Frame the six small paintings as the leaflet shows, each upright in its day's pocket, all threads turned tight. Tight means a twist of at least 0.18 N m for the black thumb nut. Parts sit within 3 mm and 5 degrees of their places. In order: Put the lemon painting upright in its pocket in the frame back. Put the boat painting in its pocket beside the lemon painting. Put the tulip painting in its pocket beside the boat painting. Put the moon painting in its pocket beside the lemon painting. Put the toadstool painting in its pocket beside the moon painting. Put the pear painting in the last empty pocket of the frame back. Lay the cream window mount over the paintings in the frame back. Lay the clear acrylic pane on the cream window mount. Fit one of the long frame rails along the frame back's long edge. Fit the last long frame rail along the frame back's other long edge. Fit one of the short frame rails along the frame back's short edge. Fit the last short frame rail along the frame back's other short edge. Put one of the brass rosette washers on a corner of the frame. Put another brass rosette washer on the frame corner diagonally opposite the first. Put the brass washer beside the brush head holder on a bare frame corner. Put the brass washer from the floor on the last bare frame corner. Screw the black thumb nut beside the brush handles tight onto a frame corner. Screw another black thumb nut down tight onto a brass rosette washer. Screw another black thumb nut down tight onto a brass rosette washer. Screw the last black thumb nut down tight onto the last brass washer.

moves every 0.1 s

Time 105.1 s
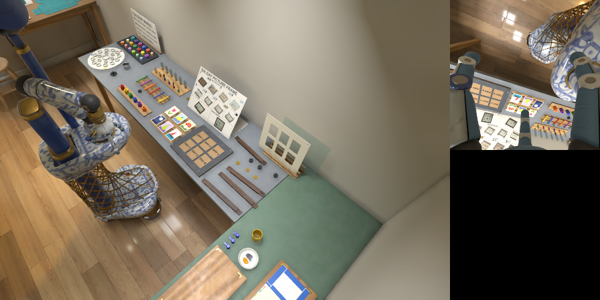C554 R360762453500600500444500583142t500418647i571541647m429541647e284700481

hold
B501497500
B502490500
B504479500
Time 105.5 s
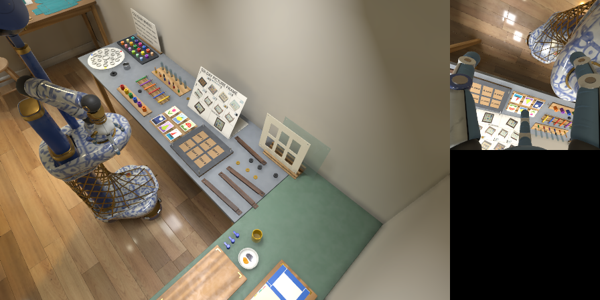C554 R361762452500600500444500583142t500418647i571541647m429541647e285700480

B506468500
B509459500
B510452500
B511447500
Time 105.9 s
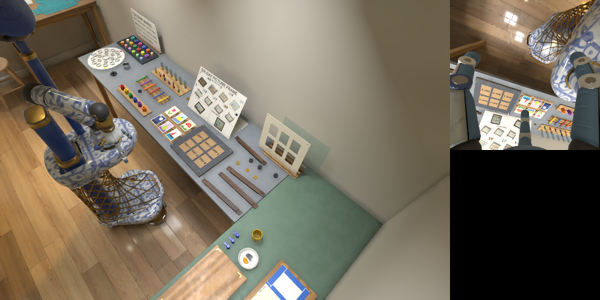C554 R373762441500600500444500583142t500418647i571541647m429541647e296700469

B511444500
B512443500
B512444500
B511448500
